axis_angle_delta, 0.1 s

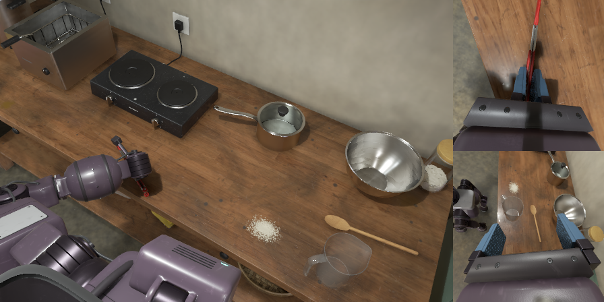R 597 -421 419, 18 81 -56, 93 4 36, 94. L 549 513 30, 27 57 -77, 90 -43 0, 12. Camera 67 -118 1052, 55 30 -78, 52 -86 4

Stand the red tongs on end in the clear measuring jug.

right position: 0.0 0.0 0.0
left position: 0.0 0.0 0.5; gripper: 0.7
